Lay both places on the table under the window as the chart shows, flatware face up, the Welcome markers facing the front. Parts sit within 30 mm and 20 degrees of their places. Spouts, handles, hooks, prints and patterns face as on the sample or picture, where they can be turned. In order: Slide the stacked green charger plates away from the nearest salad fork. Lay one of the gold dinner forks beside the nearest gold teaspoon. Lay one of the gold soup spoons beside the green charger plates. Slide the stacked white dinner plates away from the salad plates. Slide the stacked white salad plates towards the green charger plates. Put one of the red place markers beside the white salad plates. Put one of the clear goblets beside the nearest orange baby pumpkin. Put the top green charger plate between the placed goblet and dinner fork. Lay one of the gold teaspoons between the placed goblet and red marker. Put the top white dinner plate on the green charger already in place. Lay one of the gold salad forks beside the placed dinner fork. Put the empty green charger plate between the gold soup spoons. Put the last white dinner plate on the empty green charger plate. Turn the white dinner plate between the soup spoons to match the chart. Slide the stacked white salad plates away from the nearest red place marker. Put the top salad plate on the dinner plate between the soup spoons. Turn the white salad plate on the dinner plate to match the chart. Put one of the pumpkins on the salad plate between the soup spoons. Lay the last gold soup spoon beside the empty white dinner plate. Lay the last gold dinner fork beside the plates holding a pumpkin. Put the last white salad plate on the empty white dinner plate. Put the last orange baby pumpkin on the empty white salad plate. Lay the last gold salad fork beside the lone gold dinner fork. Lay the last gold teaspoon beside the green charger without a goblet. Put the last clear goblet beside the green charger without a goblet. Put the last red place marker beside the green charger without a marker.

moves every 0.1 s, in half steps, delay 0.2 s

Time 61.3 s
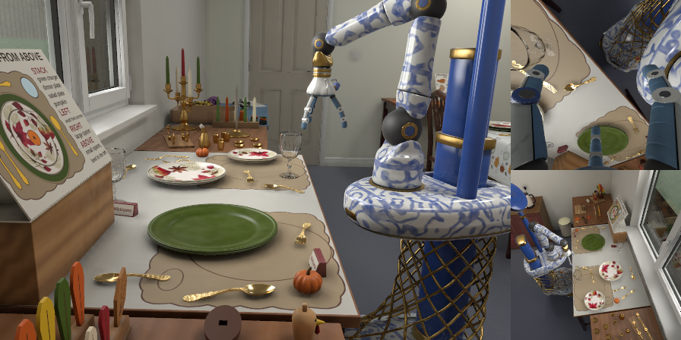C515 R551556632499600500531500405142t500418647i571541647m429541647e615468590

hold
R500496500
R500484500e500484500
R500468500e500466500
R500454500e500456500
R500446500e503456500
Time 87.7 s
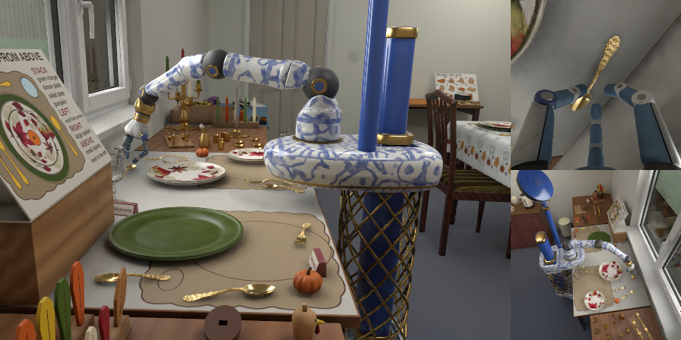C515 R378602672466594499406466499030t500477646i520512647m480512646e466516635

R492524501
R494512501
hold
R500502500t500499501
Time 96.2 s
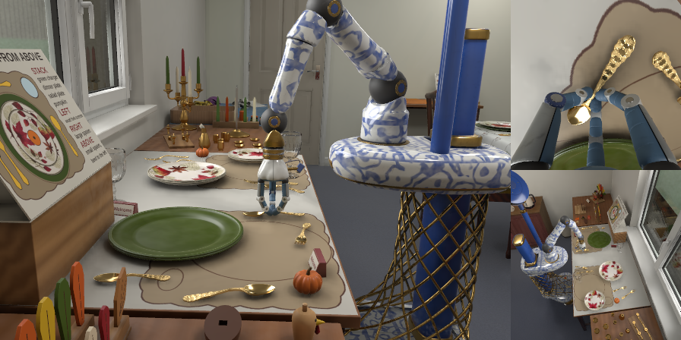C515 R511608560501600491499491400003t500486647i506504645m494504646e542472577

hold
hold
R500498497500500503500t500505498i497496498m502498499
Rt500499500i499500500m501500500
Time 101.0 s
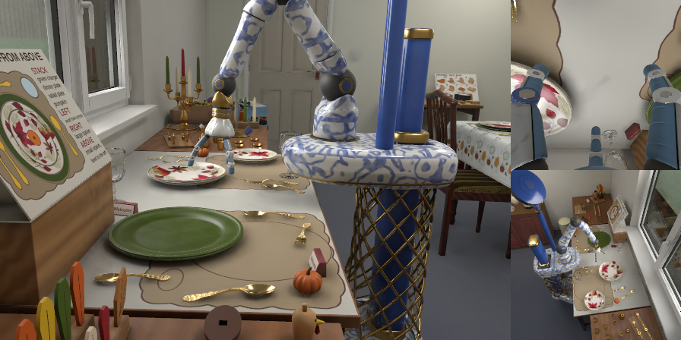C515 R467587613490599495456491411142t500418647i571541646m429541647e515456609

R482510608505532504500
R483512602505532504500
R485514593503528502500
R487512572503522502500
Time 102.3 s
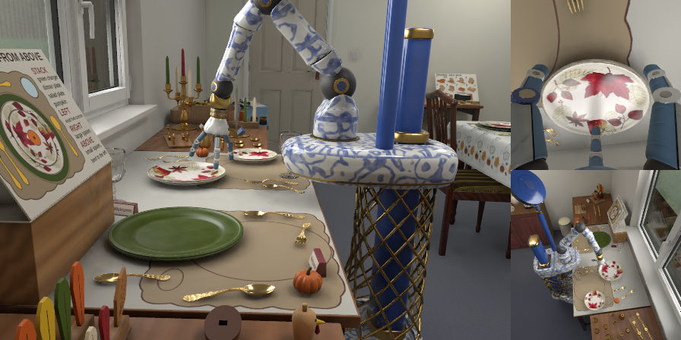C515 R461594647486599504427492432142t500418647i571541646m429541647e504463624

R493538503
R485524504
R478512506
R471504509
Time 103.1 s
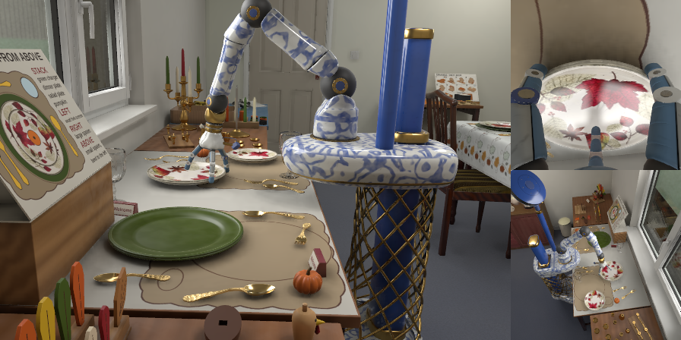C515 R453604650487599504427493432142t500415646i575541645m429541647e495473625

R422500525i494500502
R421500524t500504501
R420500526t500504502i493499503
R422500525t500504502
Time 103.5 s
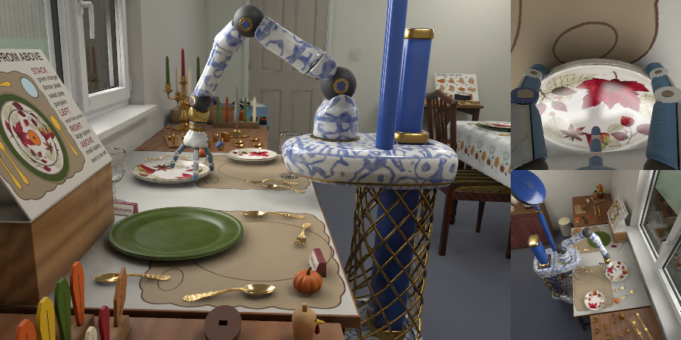C515 R436604655487599504427493432142t500417646i574542645m429541647e490482624

R422500525i493498503
R424500524
R424500524i492498503
R428500525
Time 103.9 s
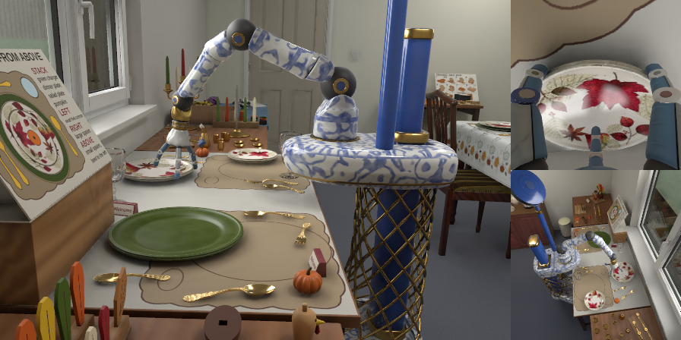C515 R420604660487599504427493432142t500417646i572542646m429541647e484493626

R440500521t500504501i493497502
R455500514i493497502
R473500507
Rt500504502
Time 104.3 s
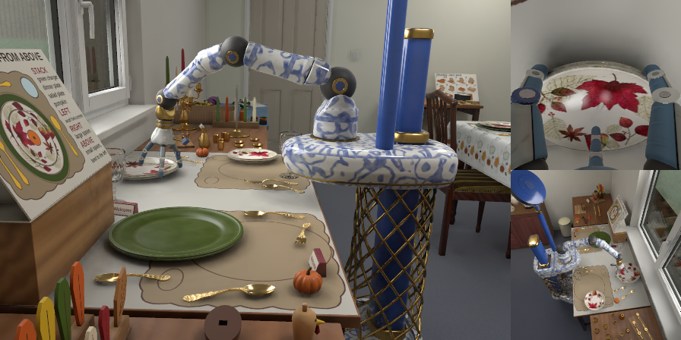C515 R409604664487599504427493432142t500418646i571541646m429541647e481504631

hold
hold
Ri497499502
R500500500i498499501
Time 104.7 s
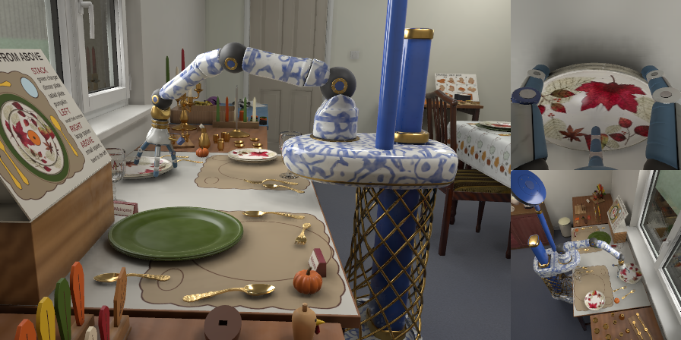C515 R406604665486599504427493432142t500420647i568540647m429541647e481506631

Rt500501500i499499501
hold
Rt500500499i501500500
Rt500499499
Ri502501499
Rt500498500i502501499
Ri502501499
R506490499t500499500e500492490
R512476497
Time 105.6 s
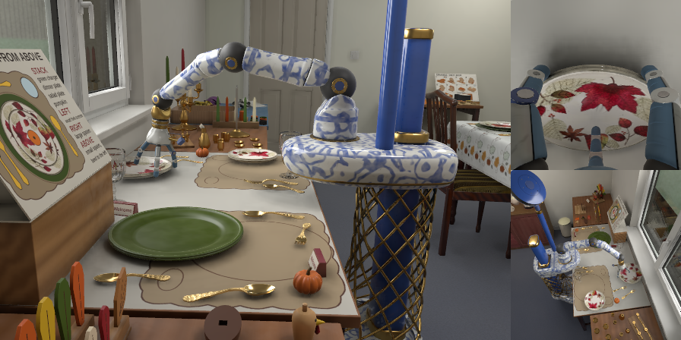C515 R406604665486599504427493432142t500419647i570541647m429541647e481506631

R517448500
R519424511500502500500
R537428534498508499500
R562452557496514495500
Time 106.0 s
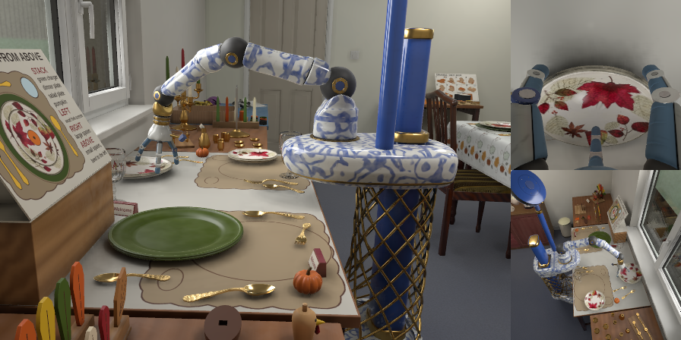C515 R409597664486599504427492432142t500418647i570541647m429541647e483497629

R581474573495516494500
R584482578494518495500
R584486578495518496500
R584490578495518496500e523474536
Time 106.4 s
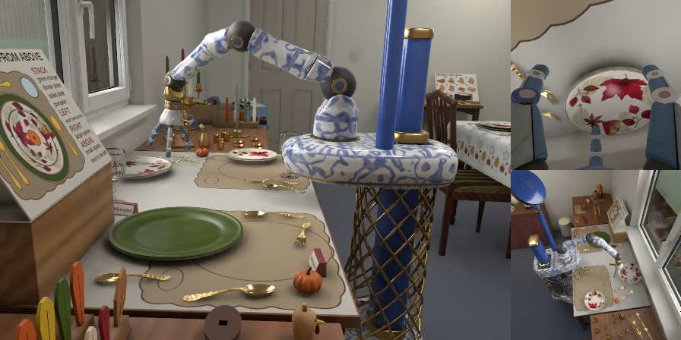C515 R422587677488599503421492439142t500418647i570541647m429541647e489486635

R584492578494518495500
R586494579495518494500
R586494579495518496500
R587498578495516496500
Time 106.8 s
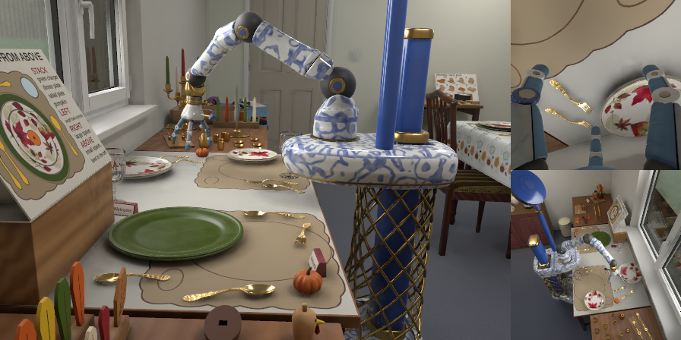C515 R439585693490600500413491451142t500418647i570541647m429541647e494481644

R587500578494516495500
R586502579494518495500
R586506579495518496500e521510552
R586508579494518498500e521514552
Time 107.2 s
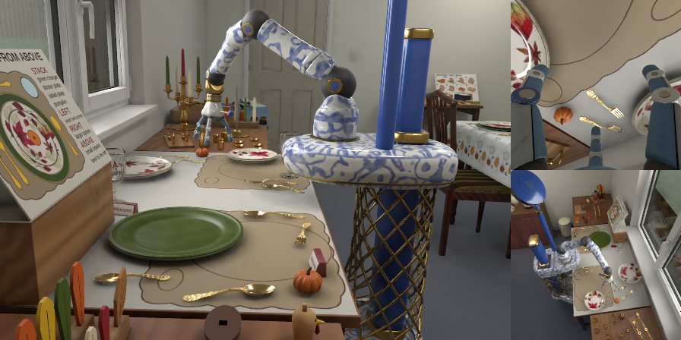C515 R460585711493600496407492464142t500418647i570541647m429541647e500479655

R584510578494518498500
R584512578494518498500
R584514578494518498500
R585516576494516498500
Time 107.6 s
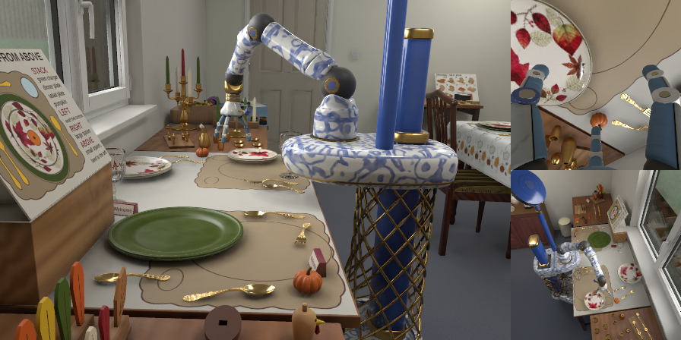C515 R475587726493600493404492475142t500418647i570541647m429541647e505483667

R582516574496516499500
R576516569496516499500
R562516557496514499500
R547514544498510499500
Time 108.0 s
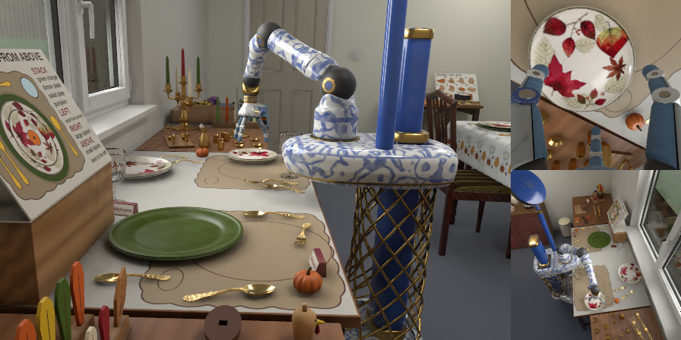C515 R493590741493599490401492487142t500418647i570541647m429541647e513490680

R528508525500506500500
hold
hold
hold
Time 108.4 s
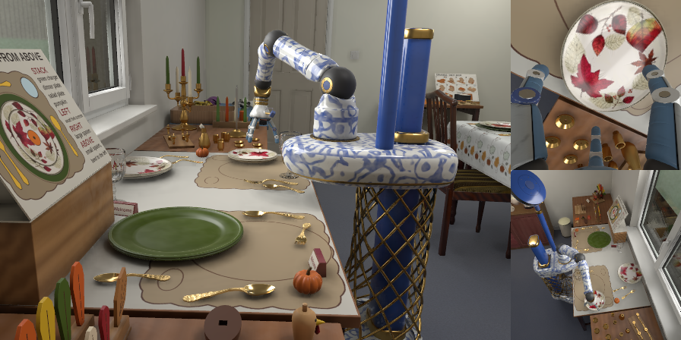C515 R501593749493599488401492493142t500418647i570541647m429541647e517494685

R500518503498500499500
R504540505
R502552504
R500550500
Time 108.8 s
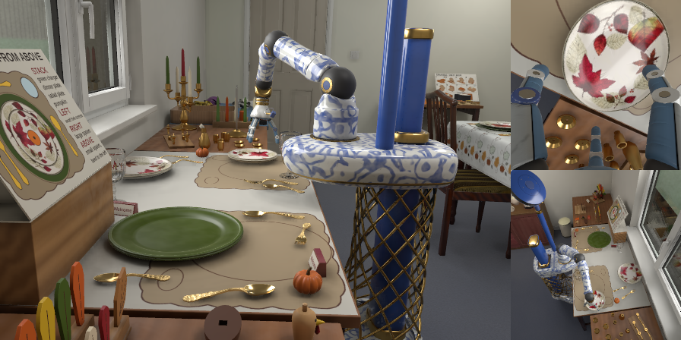C515 R501595750493599487401492493142t500418647i570541647m429541647e517497687

R496538492e488522499
R493524485
R488510476
R485502469
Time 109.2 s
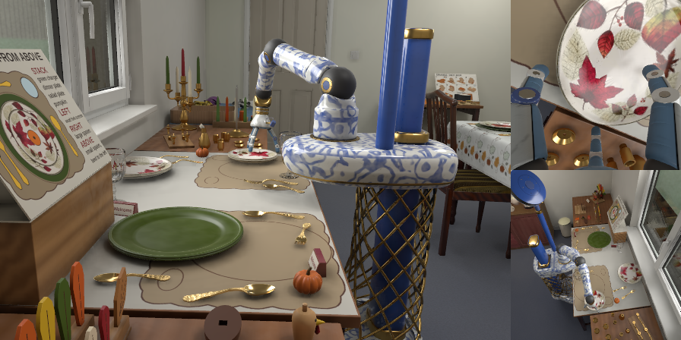C515 R501604749493599487401492493142t500418647i570541647m429541647e515502687

R477500456
R470500439
R464498427t500503501m504499502
R463498424m505499502
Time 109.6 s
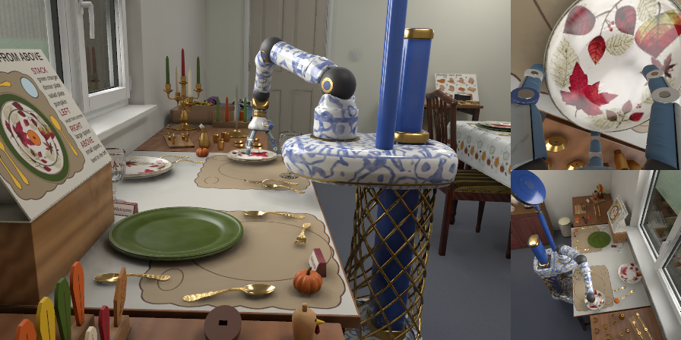C515 R497605740493599488401492493142t500416646i570541647m425542645e511496683

R462500426t500504502m506498502
R462500426
R463500424m506498502
R463500424t500505502m506498503e473476451
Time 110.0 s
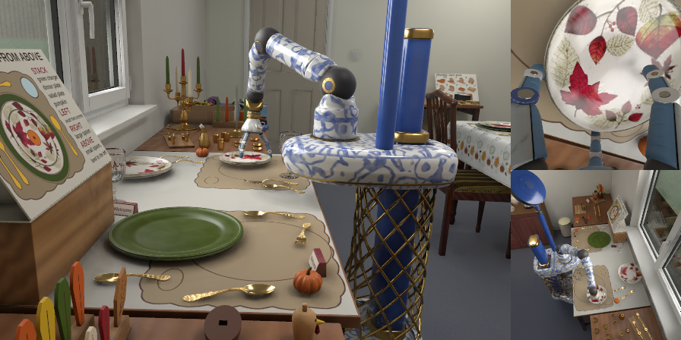C515 R490605727493599488401492494142t500416646i570541647m427542646e506489674

R462498426
R462498426t500505501m506497502
R462500426
R465500425m506497502
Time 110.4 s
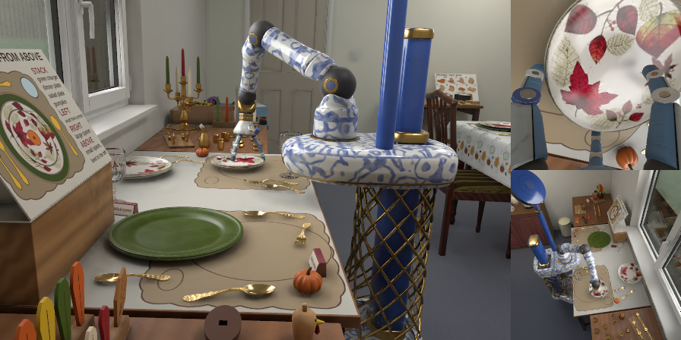C515 R483605712493599488401492493142t500417646i570541647m428542646e502484664

R464500427t500504501
R462500426
R462500426t500504502
R464500427m505497503
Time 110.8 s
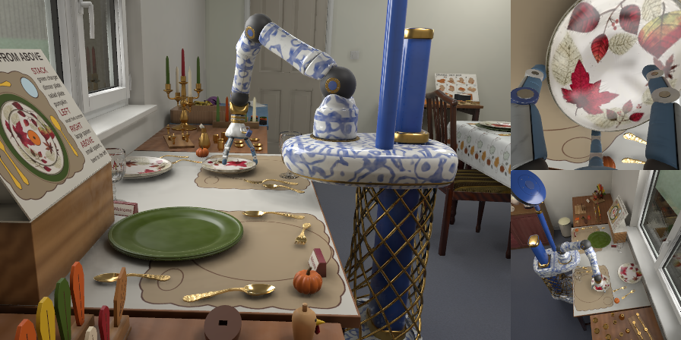C515 R475605697493599488401492493142t500418646i570541647m429541646e499481655

R464500427e485492449
R462498426
R463500424m505497502
R464500427t500503501
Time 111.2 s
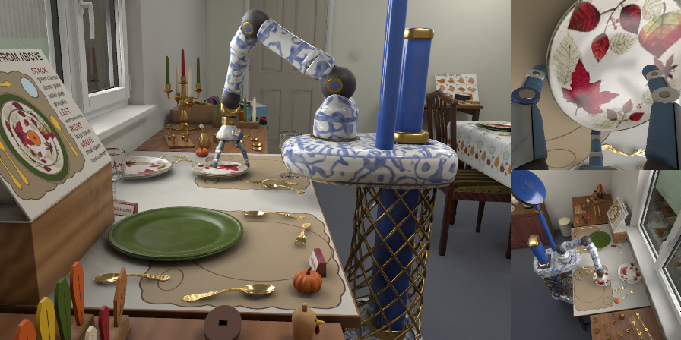C515 R467605679493599487401492493142t500419647i570541647m429541647e496479645

R465500428
R464500427
R462500426t500503501
R462500426m504498501
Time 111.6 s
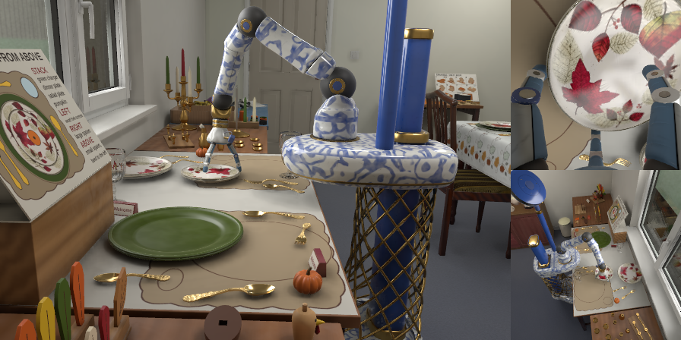C515 R459605664493599487400492494142t500418647i570541647m429540647e494478636

R464500427
R464500427e491506447
R464500427
R462500426500500500500t500503501
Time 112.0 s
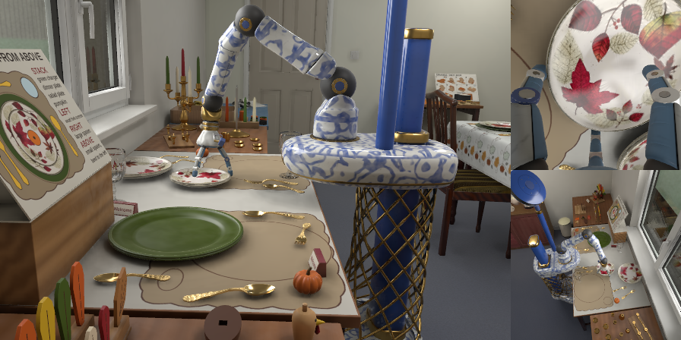C515 R452605649493599487400492494142t500418647i570541647m429540647e492478626

R464500430m504499502
R468500432
R472500443t500502501m503499502
R479498458
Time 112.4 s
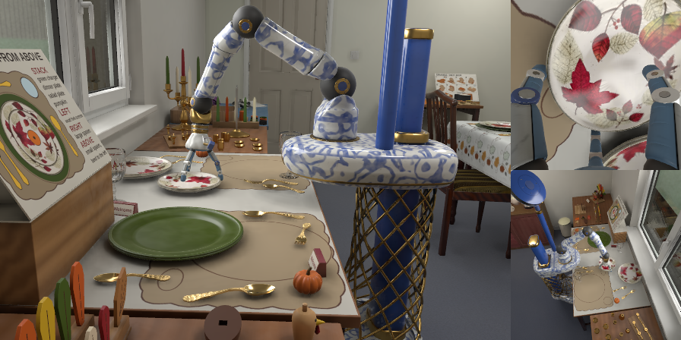C515 R445605634494599487400493494142t500418647i570541647m429541647e491480615

R488500476m503499501
Rm504499501
R498500499
hold
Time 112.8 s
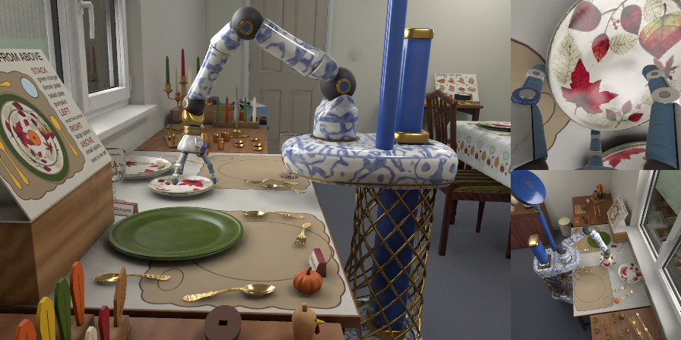C515 R442605628494599487400493494142t500418647i570541647m429541647e491481612

Rt500502500
hold
Rt500501500
Rm501499500
hold
